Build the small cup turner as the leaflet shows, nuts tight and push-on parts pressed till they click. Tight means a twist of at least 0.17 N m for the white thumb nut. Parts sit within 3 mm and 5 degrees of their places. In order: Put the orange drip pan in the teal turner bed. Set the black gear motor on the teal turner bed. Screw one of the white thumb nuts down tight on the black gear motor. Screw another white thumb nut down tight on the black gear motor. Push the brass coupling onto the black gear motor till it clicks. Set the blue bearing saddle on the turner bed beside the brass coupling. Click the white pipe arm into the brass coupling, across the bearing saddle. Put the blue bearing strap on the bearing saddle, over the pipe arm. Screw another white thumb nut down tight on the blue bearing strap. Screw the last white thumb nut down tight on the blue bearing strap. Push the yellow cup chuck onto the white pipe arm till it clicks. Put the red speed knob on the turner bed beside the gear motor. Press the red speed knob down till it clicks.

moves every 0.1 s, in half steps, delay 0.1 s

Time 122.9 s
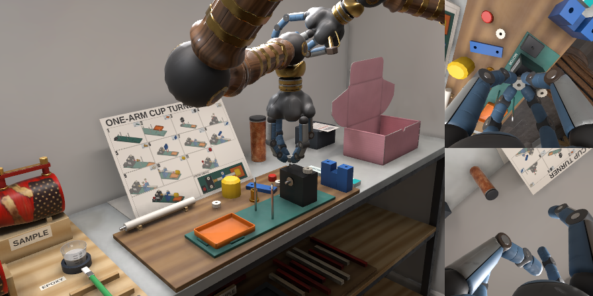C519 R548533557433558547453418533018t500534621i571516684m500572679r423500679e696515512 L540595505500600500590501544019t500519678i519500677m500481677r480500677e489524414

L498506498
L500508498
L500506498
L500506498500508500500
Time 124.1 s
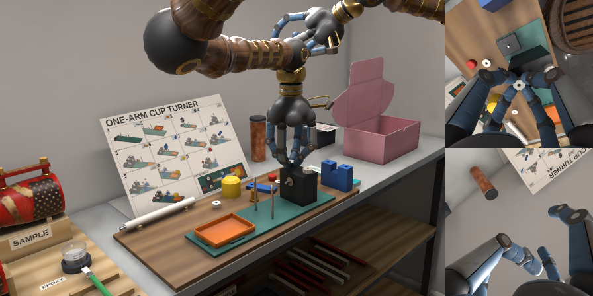C519 R548533557433558547453418533018t500534621i571516684m500572679r423500679e696515511 L540598505499600500574501432019t500519678i518500677m499481677r480501677e478507424

L498498498500604500500e486450530
L498500498500604500500
L498500498500606500500e490450531
L498498498500604500500
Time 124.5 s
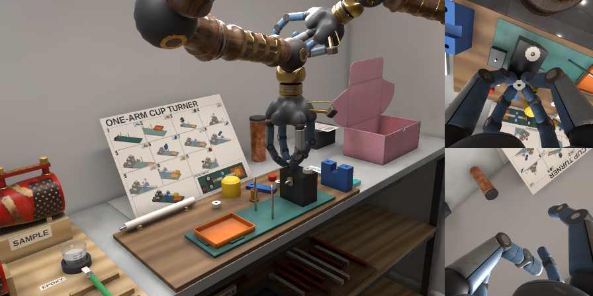C519 R548532557433558547453418533018t500534622i571516684m500572679r423500679e696515511 L540598505499600500505500400019t500519678i519500677m500481677r480501677e475496430

L498498498500602500500t500488493i484501491m501516491
L498498498498600500500e499458527
L498498498498600500500
L498498500500600500500i483501490m501517490e501460526
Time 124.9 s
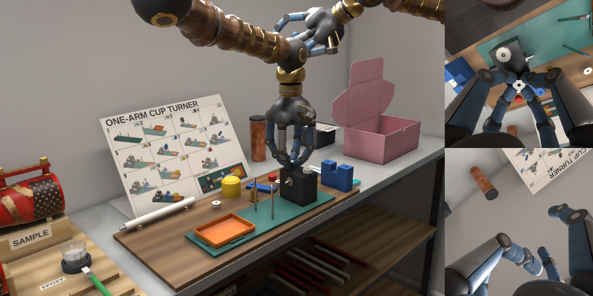C519 R548532557433558547453418533018t500534621i571516684m500572679r423500679e696515511 L540598505499600500442499419019t500519678i519500678m500481677r481500677e474490434

L498498500500600498500t500488493i482501490m500517490
L498498498500600498500t500487493r516499491e503462524
L500498498500600500500i481500490
L500498498500600500500
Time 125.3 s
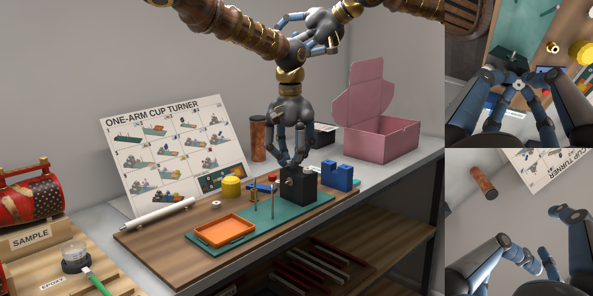C519 R548532557433558547453418533019t500534622i571516684m500572679r423500679e696515512 L540598505500600500401500490019t500519677i519500678m501481677r481500677e475479440

L500498498500600500500e508470521
L500498498500600500500
L500498498500598500500e511470522
L500498498500598500500t500489493i483501490r515500491
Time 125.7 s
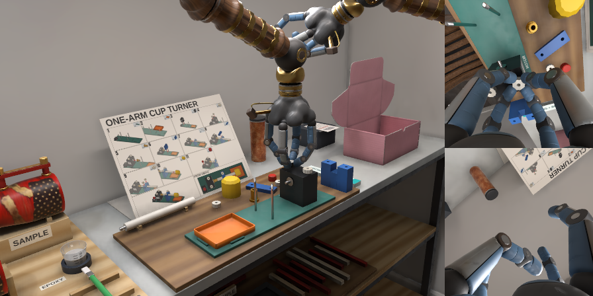C519 R548532557433558547453418533018t500534621i571516684m500572679r423500679e696515511 L540598505499600500415500553018t500519677i519500678m501481677r481499677e476475442

L500498498500598500500t500489494m500517491r515500492
L500498498500598500500e512478518
L500498498500600500500t500488494i482501490m500518490r516500491
L500498498500600500500
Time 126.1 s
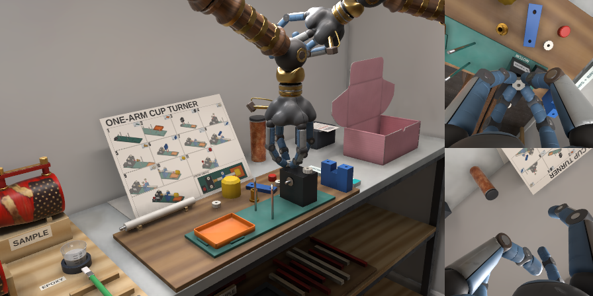C519 R548532557433558547453418533018t500534622i571516684m500572679r423500679e696515511 L540598505499600500483500599019t500519677i519500678m500480678r481499677e478467447

L500498498500598500500t500489494i483501491m500517490e509482512
L500498498500596500500t500490494i485501492m500516491r515500492
L500498498500588500500m500515492r514500493e508484511
L500498498500554500500t500491495i486501493r513500493
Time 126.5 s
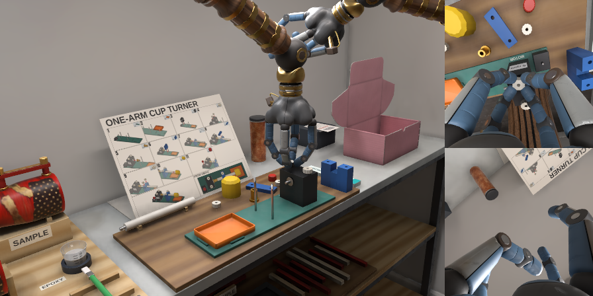C519 R548533557433558547453418533018t500534621i571516684m500572679r423500679e696515511 L540598505499600500553500585019t500519678i519500678m500480678r480500677e479463449

Li487501493m501514492
L500498498500502500500
hold
hold
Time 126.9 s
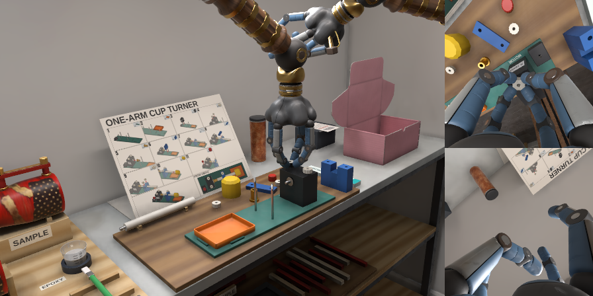C519 R548532557433558547453418533018t500534621i571516684m500572679r423500679e696515511 L540598505499600500566501575019t500519678i519500678m500480678r480500678e480463450

L497500496500494500500t500494497i490501495m501511495r510500495
L497502496500484500500t500498499i497500498m500504498r503500498
L499502496500454500500t500501500i501500500m500499500r499500500e485540477
L499502496500422500500m500499500r499500500
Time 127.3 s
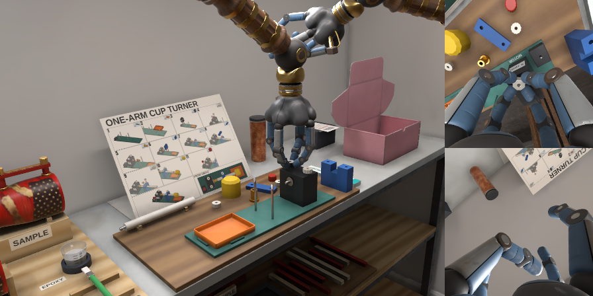C519 R548532557433558547453418533019t500534622i571516684m500572679r423500679e696515511 L540598505499600500553501585021t500520678i520500678m500479678r479499678e478466448

L497502496502406500500t500502500i502500500m500498500r498500500
L499500496502402500500t500502500i502499500m499498500r498500500
L501500496500402500500t500503500i503500500m499497500r498501500e495528485
L501500496500404500500
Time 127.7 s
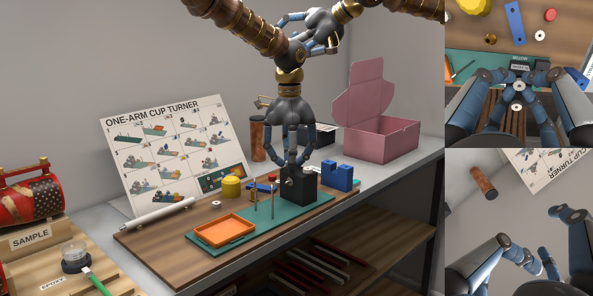C519 R548533557433558547453418533018t500534621i571516684m500572679r423500679e696515512 L540598505500600500493500600025t500522678i522500678m500477678r477499678e476473444

L502498498500404502500t500502500i503500500m500498500r498501500
L501498496500404502500t500502500i503500500e499530486
L500498498502402500500i503500501m501498501r498500501
L498500498502402500500t500502501e499532484
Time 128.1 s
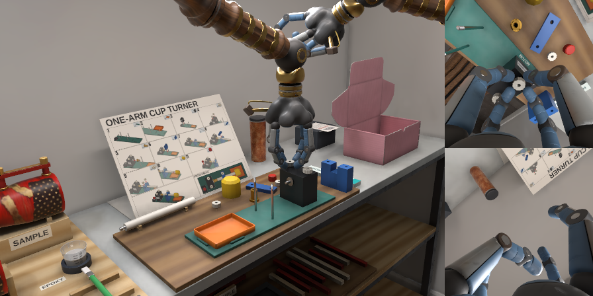C519 R548532557433558547453418533019t500534622i571516684m500572679r423500679e696515511 L540598505500600500422500562031t500525678i525500678m500475678r475500678e474480439

L499500496500400500500
L502498498500400502500
L501500496500400502500e505538483
L500498498502400500500
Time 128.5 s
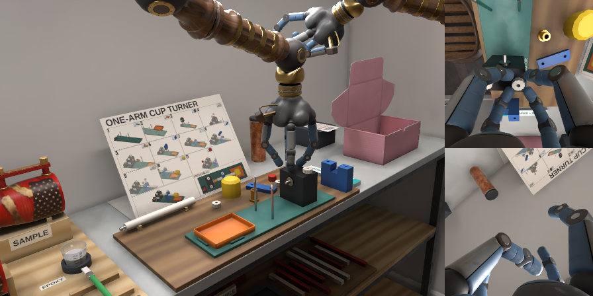C519 R548533557433558547453418533018t500534621i571516684m500572679r423500679e696515511 L540598505499600499400499491033t500527679i526500679m500474679r474500679e474488435

L500498498502400500500e504538479
L501500496500400500500
L499500496500400500500e510542480
L501500496500398500500
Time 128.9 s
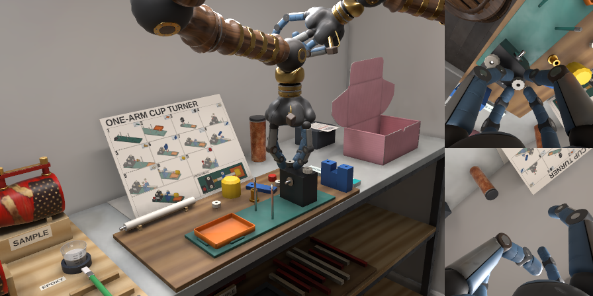C519 R548532557433558547453418533018t500534622i571516684m500572679r423500679e696515512 L540598505500600499434499425033t500527679i526500679m500474679r474500679e475497429

L500498498502398502500e514542479
L500498498502398502500
L500498498500398500500
L501500496500396500500e522548477
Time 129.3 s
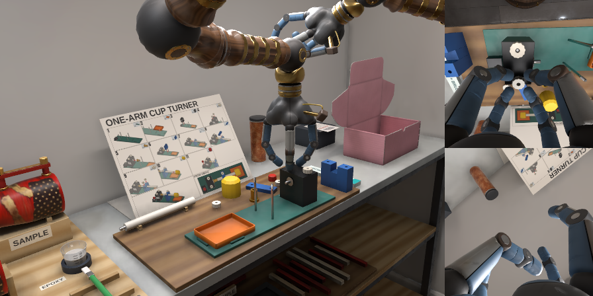C519 R548533557433558547453418533018t500534622i571516684m500572679r423500679e696515511 L540598505500600499505499400033t500527679i526500679m500474679r474500679e479508423

L499500496502394502500
L500500498502394502500e528548476
L502500498500394500500
L501498496500394500500e536546478
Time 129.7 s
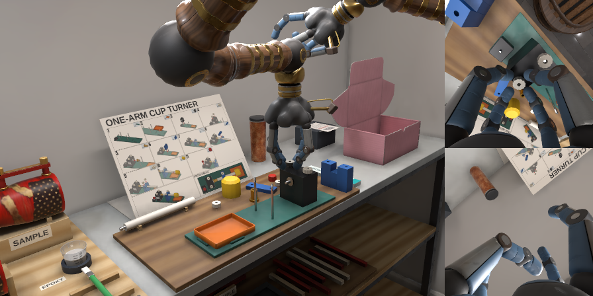C519 R548532557433558547453418533018t500534621i571516684m500572679r423500679e696515512 L540598505500600500569500427033t500527679i526500679m500474679r474500679e482516419

L501498496500396502500
L500498498502396502500e541546479
L500500498502394502500
L500500498502394502500e545542482
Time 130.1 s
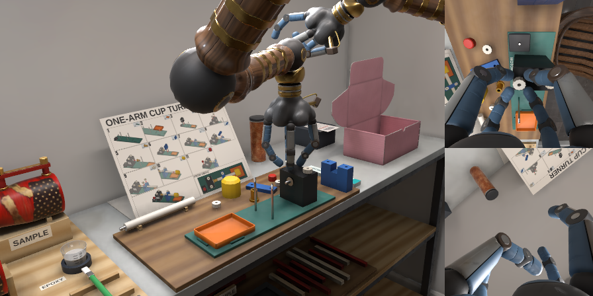C519 R548533557433558547453418533018t500534622i571516684m500572679r423500679e696515511 L540598505500600500600500499033t500527679i526500679m500474679r474500679e491526413

L501500496500396502500
L501498496500428502500
L501500496500470502500
hold
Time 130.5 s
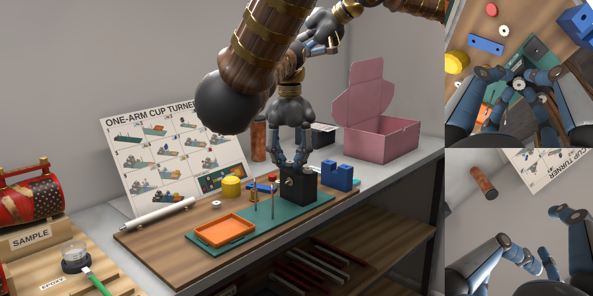C519 R548532557433558547453418533018t500534621i571516684m500572679r423500679e696515512 L540598505500600499581501559033t500527679i526500679m500474679r474500679e501535409

hold
L500498498502506500500t500498500i499500500m500501500r501500500
L502496500502512500500t500495500i495500500m500505500r505500500e489490508
L502498498500516500500t500495500
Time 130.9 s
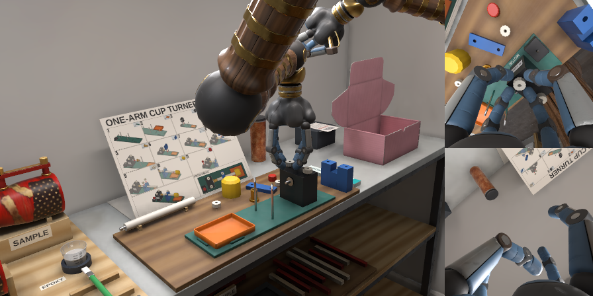C519 R548533557433558547453418533019t500534622i571516684m500572679r423500679e695515512 L540598505499600500583500555030t500524679i525500679m500475679r475500679e500535409

L500498498500524500500t500499499i498500499m500502499r502500499
L500498498500554500500t500495497i492500496m500507496r508500496e475476515
L500498498500588500500t500490495i486500493m500514493r514500493
L500498498500602500500t500486493i480500489m500521489r521500489e454454526
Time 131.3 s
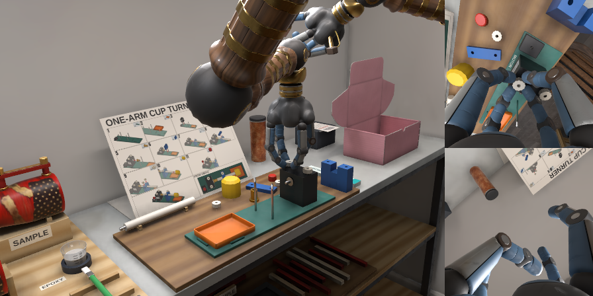C519 R548532557433558547453418533018t500534621i571516684m500572679r423500679e696515511 L540598505499600500598501518020t500520677i519499677m500480677r479501678e495530411

L499498496498604498500t500486493m500520489r522499488
L499496496498604498500i482501490r521498488e457450529
L500496498500604498500
L500496498500604498500i482502490e463448530
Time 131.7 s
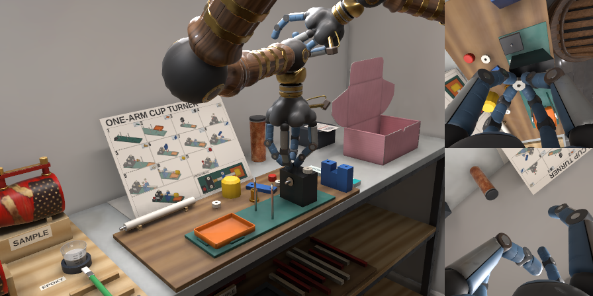C519 R548533557433558547453418533018t500534622i571516684m500572679r423500679e696515511 L540598505499600500582501443019t500519678i518499677m499481677r480502678e486520417

L498496498500604500500r520497488
L498496498500604500500e472446532
L498496498498604498500
L498496498498604498500e480448533
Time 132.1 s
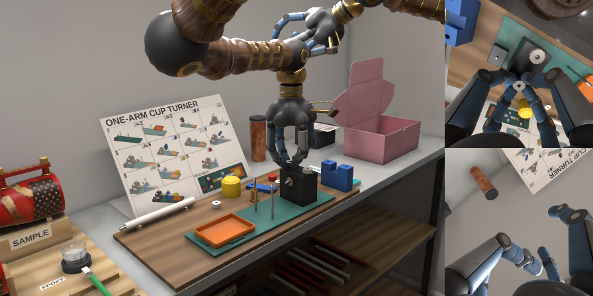C519 R548532557433558547453418533018t500534621i571516684m500572679r423500679e696515512 L540598505499600500528500404019t500519678i518499677m499481677r480502678e480512421

L498496498500604500500i482502490m501518490r520496489
L498496498500604500500e486450530
L498496498500602500500
L498496500500602500500e492450530
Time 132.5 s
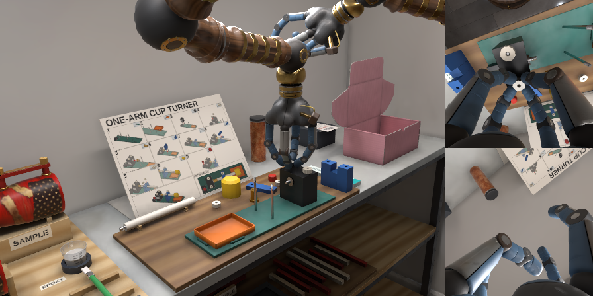C519 R548532557433558547453418533018t500534621i571516684m500572679r423500679e696515512 L540598505499600500452499412019t500519678i519499677m500481677r480501678e476501427

L500496500500604500500
L500496500500602500500t500488494i483503491m501517491r518497490
L500496500500600498500e500458529
L500496500498600500500t500489494i484502491m500516491r517497490
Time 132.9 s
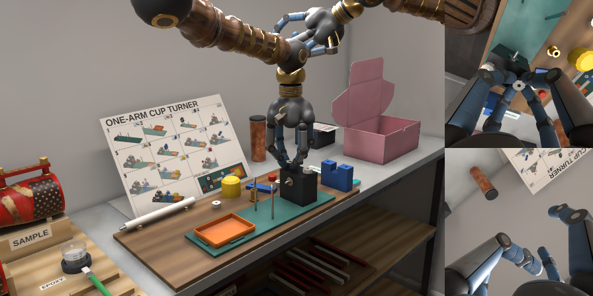C519 R548532557433558547453418533019t500534622i571516684m500572679r423500679e696515511 L540598505500600500402500480019t500519678i519500678m501480678r480500678e474489434

L500498500500600500500t500490494i486502492m500514492r515497491
L500498498500598500500t500491495i487502493m499513493r514497492e503464524
L500496498500598500500r513497493
L500496498500598500500m500514493r515497492
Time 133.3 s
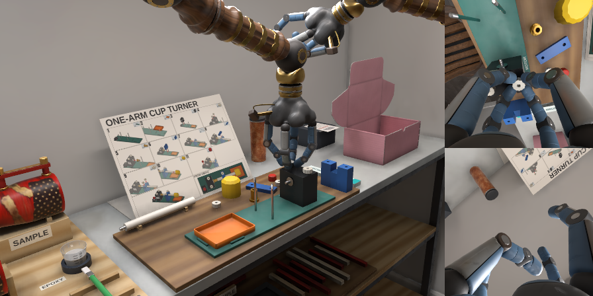C519 R548533557433558547453418533018t500534621i571516684m500572679r423500679e696515511 L540598505499600500415499552019t500519678i519500678m500480678r480500678e475481439

L502496498500598498500i486502493e506468521
L502498498500598498500
L502498498500600500500
L502496498500600500500e510472520
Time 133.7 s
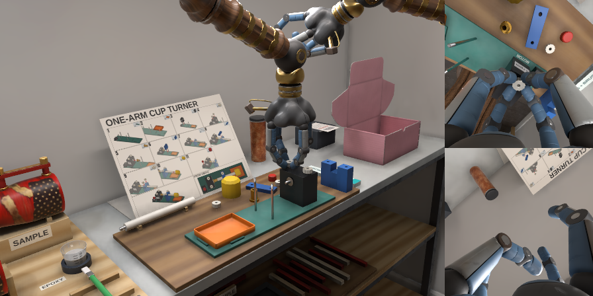C519 R548533557433558547453418533019t500534622i571516684m500572679r423500679e696515511 L540598505499600500473500596019t500519678i519500678m501480678r480500678e476475443

L500498498500598500500i487502493m499514493r514498493
L500496498500598500500
L499496496500598500500e510476516
L499498496500582500500t500492496i488501494m500513494r513498493
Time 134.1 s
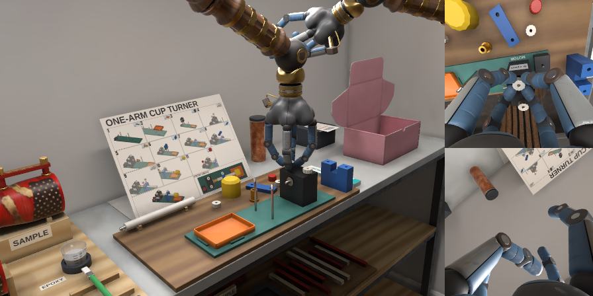C519 R548533557433558547453418533018t500534621i571516684m500572679r423500679e696515511 L540598505499600500545501589019t500519678i519500678m500480678r480500678e478469446

L500498498500544498500
L500496498500514498500i489501494m500511494r512498493
Lt500494497i491502495m500510495r510498495
Lt500496498i494502497m500507496r507497496
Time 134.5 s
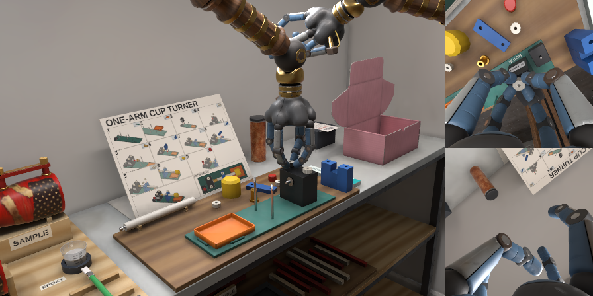C519 R548533557433558547453418533018t500534622i571516684m500572679r423500679e696515511 L540598505500600500563500578020t500519678i519500678m500480678r480500678e478467447

L499498496500496500500t500497499i497501498m500504498r505498498
L499498496500492500500t500499500i499500500m500501500r501500500
L499500496500476502500t500500499i501500500m500499500r499500500
L499500496500442502500t500501500i501500500m500499500e502514498
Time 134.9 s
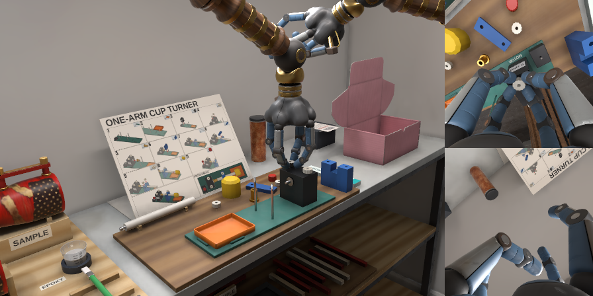C519 R548532557433558547453418533018t500534622i571516684m500572679r423500679e696515511 L540598505499600500555501583022t500520679i520500678m500479679r478500679e478468447

L499500496502414500500t500502499i502500499m500498499r498500499
L500500498502404500500t500503500i502499500m499498500r498500500e493526485
L500498498500402500500t500503500i503500500m500497500r497500500
L501498496500402500500t500503500i503500500e498526488
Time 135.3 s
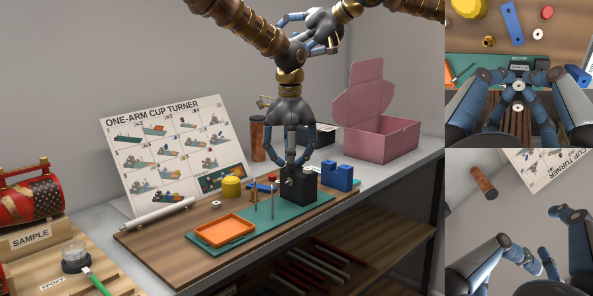C519 R548533557433558547453418533018t500534621i571516684m500572679r423500679e696515511 L540598505499600500499500600027t500523678i522500678m500477678r476500678e476472444

L501498496500402500500m500498500
L500500498502402502500t500502500i502500500r499500500
L500500498502402502500i502500501m500499500r499500500e499534484
L501498496500402500500t500501501
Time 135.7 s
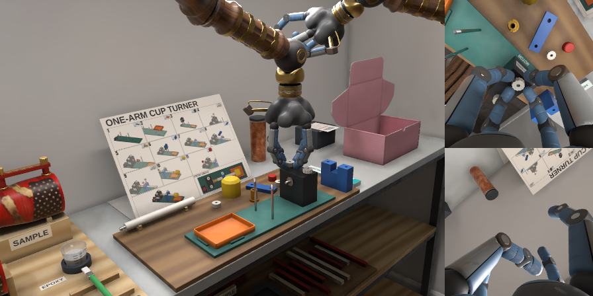C519 R548533557433558547453418533019t500534622i571516684m500572679r423500679e696515511 L540598505499600500425499566032t500526678i525500678m500474678r474500678e475480440

L499498496500402500500e499530484
L499500496500402500500
L502498498502402500500
L500500498500402502500e505536483
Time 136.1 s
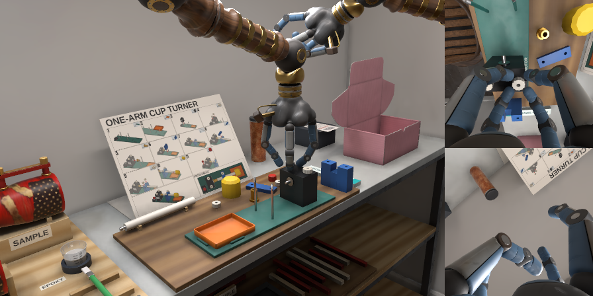C519 R548533557433558547453418533018t500534621i571516684m500572679r423500679e696515511 L540598505500600500400500498033t500526679i526500679m500474678r474500679e474487435

L499500496500402502500m500499500
L502498498502400500500e506538480
L502498498502398500500
L500498498500398500500
